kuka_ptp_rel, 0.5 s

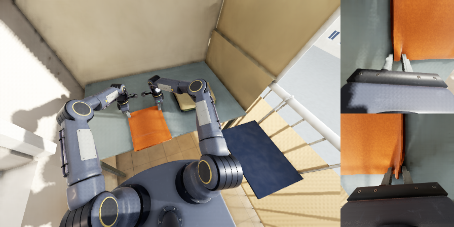R joints 10 80 40 52 118 -76 -58, 607 -114 797, -13 0 -99, 99 1 -13, 27. L joints 1 77 18 49 141 -71 -65, 608 109 796, -15 0 -99, -99 0 15, 24. Torso joints 540. Base. Camera 42 -22 1542, 54 -17 -83, -31 -95 0

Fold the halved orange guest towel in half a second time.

R: PTP_REL {A1 1.91, A2 -3.48, A3 -0.56, A4 8.69, A5 -2.28, A6 5.54, A7 4.98}
R: GRIP(12.2)
L: PTP_REL {A1 -0.03, A2 -4.38, A3 -1.82, A4 9.13, A5 -1.04, A6 7.67, A7 3.66}
L: GRIP(11.5)
